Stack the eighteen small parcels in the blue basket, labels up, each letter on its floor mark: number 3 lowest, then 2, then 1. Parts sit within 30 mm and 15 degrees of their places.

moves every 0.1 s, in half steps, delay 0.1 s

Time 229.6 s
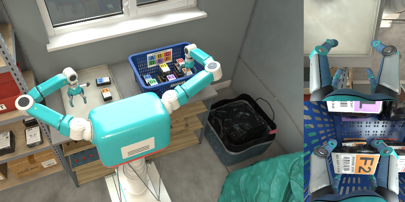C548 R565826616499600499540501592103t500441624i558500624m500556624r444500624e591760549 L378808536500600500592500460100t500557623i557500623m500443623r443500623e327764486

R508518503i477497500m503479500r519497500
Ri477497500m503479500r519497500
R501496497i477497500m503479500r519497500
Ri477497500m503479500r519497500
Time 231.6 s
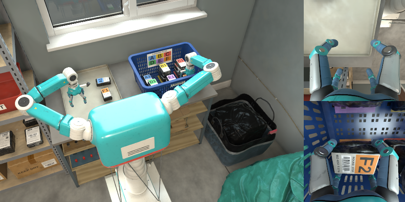C548 R566841616500600500542500591106t500439624i560500624m500558624r442500624e590763551 L378808536500600500592500460100t500557623i557500623m500443623r443500623e327764486

R499482498t500496500i504500500m500504500r496500500
R499466498500502500500t500488499i512500500m500514500r486500500
R489440497500504500500t500490499
R474420493501508502500m500509499r491500499
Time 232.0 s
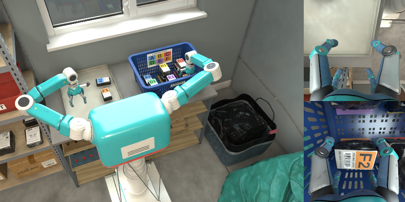C548 R565834616500600500543500590126t500428624i571500624m500571624r429500624e591761550 L378808536500600500592500460100t500557623i557500623m500443623r443500623e327764486

R447412489500516500500e495478496
R423416486500522500500
R399426483500528500500
R388440480498534501500t500501500
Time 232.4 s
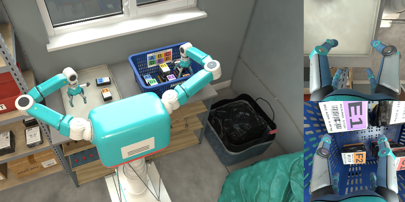C548 R549816613500600501557499582126t500427623i573500624m500573623r428500623e589757551 L378808536500600500592500460100t500557623i557500623m500443623r443500623e327763486

R379446480498536501500
R376448479500536500500
R375448477500536500500e444472547
R377448476501536502500
